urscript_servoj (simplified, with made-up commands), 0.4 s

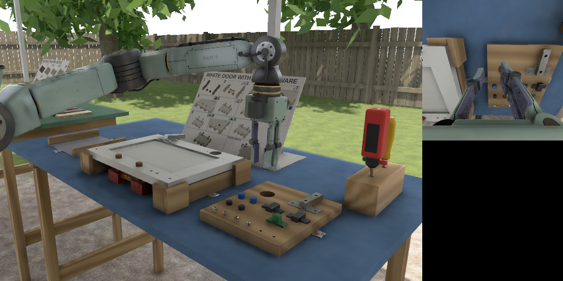R joints -11 103 87 75 -103 -97 113, 747 -281 100, -3 0 -100, 1 -100 0, 33. Torso joints 618. Base. Camera 77 -779 360, 68 68 -26, 71 -71 0
servoj([-0.1838, 1.7979, 1.5171, 1.3146, -1.8063, -1.6952, 1.9789])
rq_move(186)
set_torso([0.618])
set_base([0.000, 0.000, 0.0000])

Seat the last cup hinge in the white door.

servoj([0.0718, 1.7847, 1.5579, 1.0814, -1.7837, -1.6978, 1.9621])
